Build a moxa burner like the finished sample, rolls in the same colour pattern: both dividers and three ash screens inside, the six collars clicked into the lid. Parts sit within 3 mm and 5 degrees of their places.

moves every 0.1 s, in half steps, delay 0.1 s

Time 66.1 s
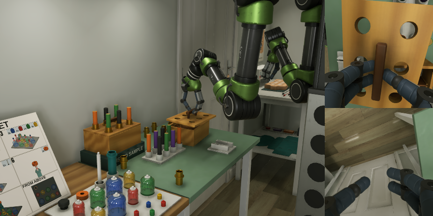C515 R638568676487596524423506437025t500478645i512520646m488521647e648568584 L533594608506600495417508556007t500512643i512488646m488488646e565567519

L501526665502488500500
L499536649502488500500
L501544626502490500500
L501550586
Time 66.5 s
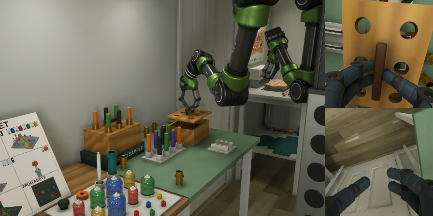C515 R639568676487596524423506437025t500478645i512520646m488521647e648568584 L533598633508600494414509550007t500512643i512488646m488488646e561561543

L499550547
L500536518
L498520502
hold
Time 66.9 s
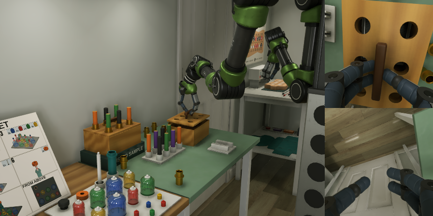C515 R639568676487596524423506437025t500478645i512520646m488521647e648568584 L533605642508600495413510548007t500512643i512488646m488488646e560557552

hold
hold
L500498498
hold
L500504498500498498500t500471483i500528485
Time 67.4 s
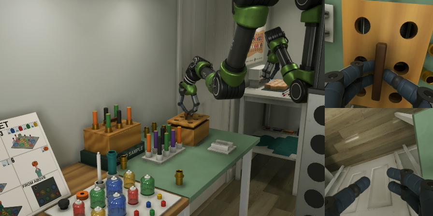C515 R639568676487596524423506437025t500478645i512520646m488521647e648568584 L532606642508600495413509548007t500512643i512488646m488488646e560557551

L499508496
L499512496498498498500
L499512496
L500512498
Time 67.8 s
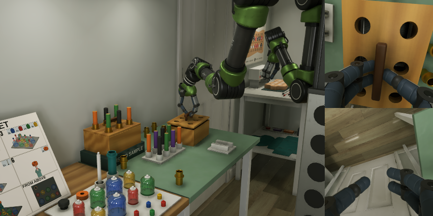C515 R639568676487596524423506437025t500478645i512520646m488521647e648568584 L532608642509599494412510547007t500512644i512488646m488488646e560556552

L502510498
hold
hold
hold
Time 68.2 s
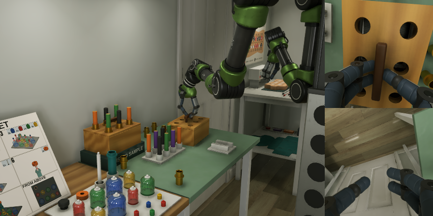C515 R639568676487596524423506437025t500478645i512520646m488521647e648568584 L532609642509599494412511547007t500512644i512488646m488488646e560556552

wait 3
L499498496
hold
hold
L499500496t500485493i500515493m500515494
Lt500499500i500501500m500501500
Lt500501500i500499500m500499500
Lt500502500i500497500m500497500
Lt500502500
